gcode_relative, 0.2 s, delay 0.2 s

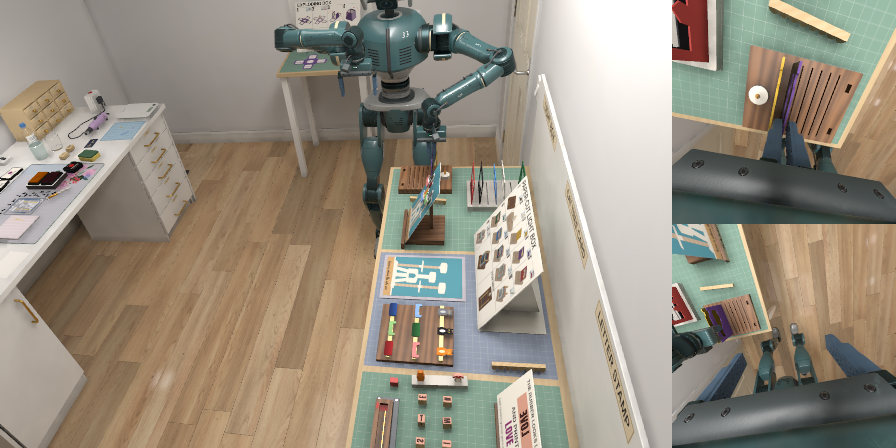R 407 -88 407, 0 0 -100, 0 -100 0, 110. L 409 175 124, 0 0 -100, -1 -100 0, 8. Base. Camera 2141 245 1283, -73 -22 -65, -17 98 -13

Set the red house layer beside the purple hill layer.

T2 G91 G1 X7.5 Y10.9 Z24.9 A0.0 B0.0 C0.0 S24.7
